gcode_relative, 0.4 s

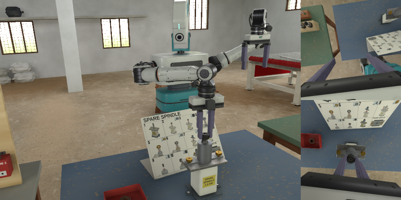R 587 -151 268, 0 0 -100, 12 99 0, 32. L 342 300 478, 0 0 -100, 0 -100 0, 128. Base. Camera 1348 -641 689, -91 31 -29, 33 94 -4

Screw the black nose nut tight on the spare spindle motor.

T1 G91 G1 X0.0 Y0.0 Z0.0 A0.0 B0.0 C-50.9 S0.2
